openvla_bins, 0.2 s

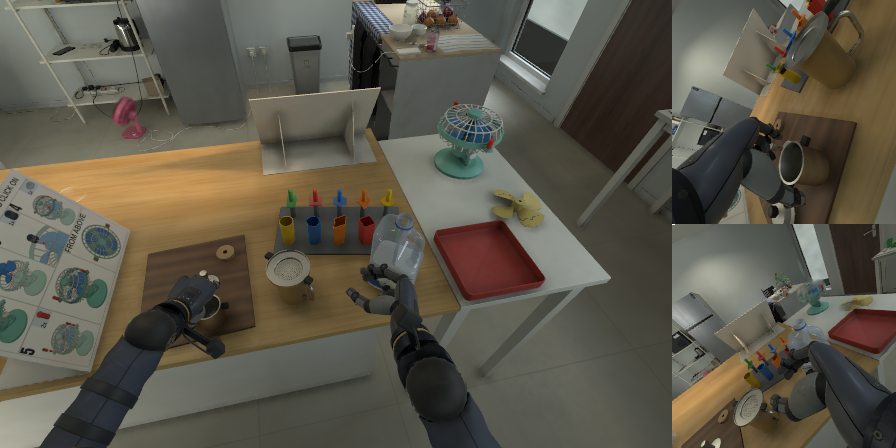R 45 108 594, -72 -13 69, 61 -58 53, 30, tips 15 24 124, 24 69 125, 6 70 126, -10 40 66, -21 39 59. L -300 185 751, -26 44 86, -33 80 -51, 58, tips 14 3 125, 15 -97 126, 6 -44 74, -10 -40 66, -21 -39 59. Base. Head 10 48. Camera 1621, 0 -67 -74

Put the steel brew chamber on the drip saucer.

128 128 128 128 128 128 80 128 128 128 128 128 128 128 128 128 128 128 128 128 128 128 128 134 135 128 130 130 154 128 128 128 128 128 128 128 128 128 128 128 128 128 128 128 128 128 128 128 128
